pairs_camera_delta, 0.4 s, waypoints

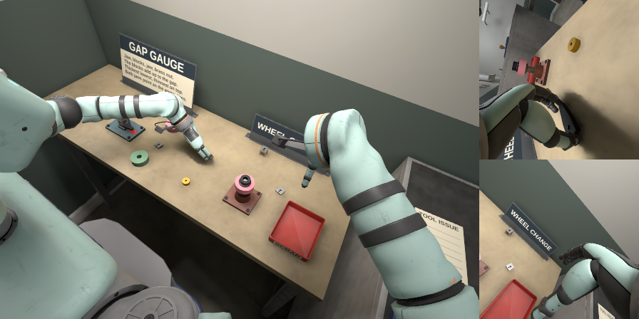R 162 18 533, -8 63 78, 56 -62 56, 81, tips 13 -10 103, 18 89 104, 3 90 105. L -127 -26 875, 27 42 87, -59 -64 50, 50, tips 12 -8 105, 18 -73 105, 4 -68 104. Base. Camera 1507, 8 -63 -78

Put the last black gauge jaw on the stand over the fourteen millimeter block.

R: position x=+0 y=+0 z=+0 rotation rx=+0.0 ry=+0.0 rz=+0.0 | L: position x=-31 y=-28 z=-17 grip=-14 thumb thumb_x=+1 thumb_y=-7 thumb_z=+0 index index_x=-1 index_y=+8 index_z=+0 middle middle_x=+0 middle_y=-1 middle_z=+1 | base forward=+0 left=+0 turn_left=+0.0
